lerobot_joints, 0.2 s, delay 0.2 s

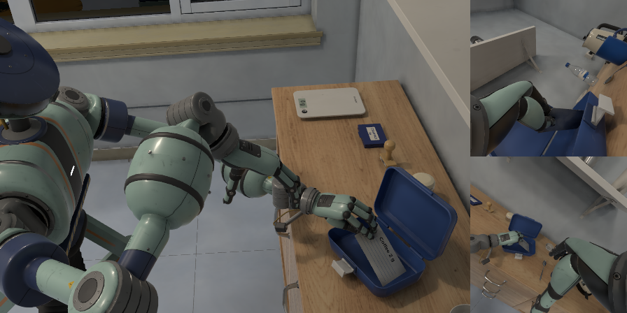R joints 112 44 -76 113 -99 97 -114, 507 -159 332, 0 0 -100, 100 0 0, 96, tips 15 -12 123, 21 106 124, 4 106 125, -13 107 122. L joints 59 20 -69 75 -31 -18 73, 752 -18 82, 77 -26 -57, -39 52 -76, 0, tips 15 -40 124, 21 -50 126, 4 -51 126, -12 -47 122. Torso joints 315. Camera 490 -932 994, -2 81 -59, 100 -2 -6
{"right_j1.pos": 112.3, "right_j2.pos": 44.5, "right_j3.pos": -76.0, "right_j4.pos": 112.7, "right_j5.pos": -99.1, "right_j6.pos": 97.1, "right_j7.pos": -113.7, "right_grip.pos": 100, "right_thumb_x.pos": 14.9, "right_thumb_y.pos": -12.0, "right_thumb_z.pos": 123.1, "right_index_x.pos": 21.1, "right_index_y.pos": 105.6, "right_index_z.pos": 124.2, "right_middle_x.pos": 3.9, "right_middle_y.pos": 106.3, "right_middle_z.pos": 125.3, "right_ring_x.pos": -12.6, "right_ring_y.pos": 106.7, "right_ring_z.pos": 121.6, "left_j1.pos": 58.8, "left_j2.pos": 20.4, "left_j3.pos": -69.4, "left_j4.pos": 75.4, "left_j5.pos": -31.4, "left_j6.pos": -18.1, "left_j7.pos": 73.3, "left_grip.pos": 0, "left_thumb_x.pos": 15.0, "left_thumb_y.pos": -40.4, "left_thumb_z.pos": 124.5, "left_index_x.pos": 21.4, "left_index_y.pos": -50.3, "left_index_z.pos": 125.6, "left_middle_x.pos": 3.9, "left_middle_y.pos": -51.4, "left_middle_z.pos": 125.8, "left_ring_x.pos": -12.4, "left_ring_y.pos": -46.9, "left_ring_z.pos": 121.9, "t1.pos": 314.6}

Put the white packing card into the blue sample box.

{"right_j1.pos": 112.3, "right_j2.pos": 44.5, "right_j3.pos": -76.0, "right_j4.pos": 112.7, "right_j5.pos": -99.1, "right_j6.pos": 97.1, "right_j7.pos": -113.7, "right_grip.pos": 100, "right_thumb_x.pos": 14.9, "right_thumb_y.pos": -12.0, "right_thumb_z.pos": 123.1, "right_index_x.pos": 21.1, "right_index_y.pos": 105.6, "right_index_z.pos": 124.3, "right_middle_x.pos": 3.9, "right_middle_y.pos": 106.3, "right_middle_z.pos": 125.3, "right_ring_x.pos": -12.6, "right_ring_y.pos": 106.7, "right_ring_z.pos": 121.6, "left_j1.pos": 57.6, "left_j2.pos": 20.0, "left_j3.pos": -68.1, "left_j4.pos": 74.9, "left_j5.pos": -32.5, "left_j6.pos": -17.5, "left_j7.pos": 72.9, "left_grip.pos": 0, "left_thumb_x.pos": 16.6, "left_thumb_y.pos": -54.5, "left_thumb_z.pos": 119.2, "left_index_x.pos": 20.2, "left_index_y.pos": -40.8, "left_index_z.pos": 122.2, "left_middle_x.pos": 4.1, "left_middle_y.pos": -46.5, "left_middle_z.pos": 123.3, "left_ring_x.pos": -12.4, "left_ring_y.pos": -46.8, "left_ring_z.pos": 121.8, "t1.pos": 314.7}
